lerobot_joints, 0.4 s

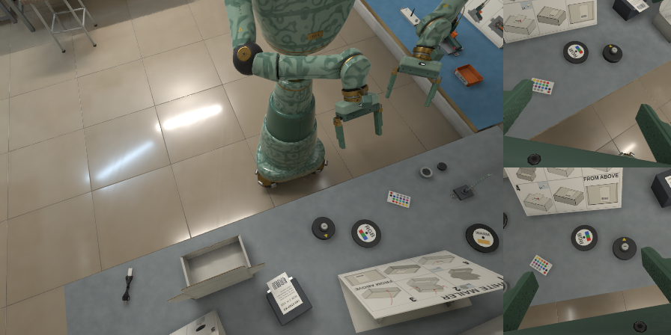R joints 60 13 -69 84 55 -94 -92, 576 -37 430, 61 3 -79, 6 -100 1, 110. L joints 65 58 -90 114 53 -42 -133, 482 180 410, 57 -43 -70, -61 -80 -1, 110. Torso joints 631. Base. Camera 961 -449 1206, -45 9 -89, 30 95 -6
{"right_j1.pos": 60.1, "right_j2.pos": 13.5, "right_j3.pos": -69.0, "right_j4.pos": 84.0, "right_j5.pos": 54.9, "right_j6.pos": -94.4, "right_j7.pos": -92.0, "right_grip.pos": 100, "left_j1.pos": 65.1, "left_j2.pos": 58.0, "left_j3.pos": -89.5, "left_j4.pos": 113.8, "left_j5.pos": 53.2, "left_j6.pos": -41.7, "left_j7.pos": -132.5, "left_grip.pos": 100, "t1.pos": 631.0, "forward.pos": 0.0, "left.pos": 0.0, "turn_left.pos": 0.0}

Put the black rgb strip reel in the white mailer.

{"right_j1.pos": 60.5, "right_j2.pos": 13.7, "right_j3.pos": -69.5, "right_j4.pos": 84.3, "right_j5.pos": 55.1, "right_j6.pos": -94.3, "right_j7.pos": -91.5, "right_grip.pos": 100, "left_j1.pos": 65.0, "left_j2.pos": 58.1, "left_j3.pos": -89.2, "left_j4.pos": 113.9, "left_j5.pos": 53.9, "left_j6.pos": -41.7, "left_j7.pos": -133.0, "left_grip.pos": 100, "t1.pos": 595.3, "forward.pos": 0.0, "left.pos": 0.0, "turn_left.pos": 0.0}
